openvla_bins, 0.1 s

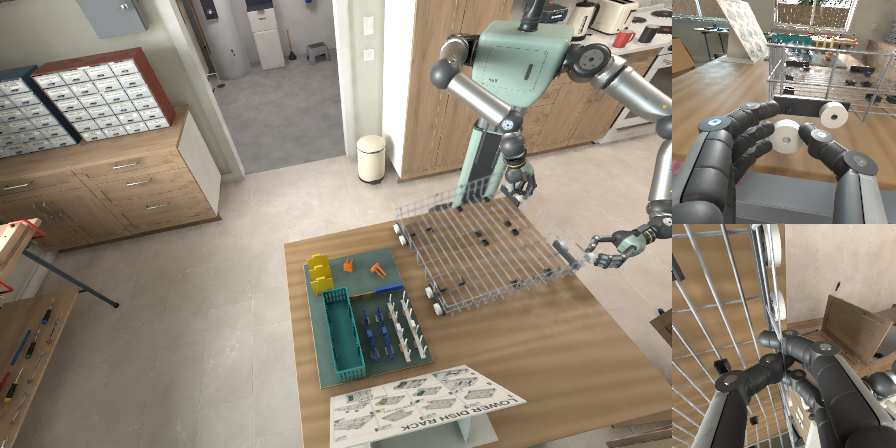R 722 -120 1159, 50 65 57, 85 -48 -21, 0, tips 0 2 139, 23 -14 137, 0 10 149, -23 -6 142. L 879 105 1010, -92 40 3, -28 -70 66, 24, tips 0 24 145, 23 -14 146, 0 -18 146, -23 -19 146. Base. Camera 1014, -10 -66 -75

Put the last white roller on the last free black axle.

128 128 128 128 128 128 0 128 127 130 128 129 129 128 128 128 128 129 129 124 130 127 128 129 129 19 128 127 128 128 129 127 128 128 128 128 128 128 128 128 128
